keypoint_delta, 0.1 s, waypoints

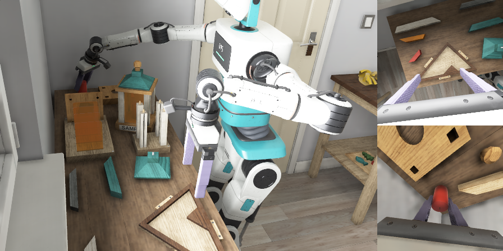R -482 768 1671, -38 91 18, -42 0 -91, 45. L 58 581 757, -6 100 -1, -22 0 97, 128. Base. Camera 816, 4 49 87, 100 -8 0

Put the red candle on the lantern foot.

R500500500496500491504500510 L499500500503501500502500500 B500500500
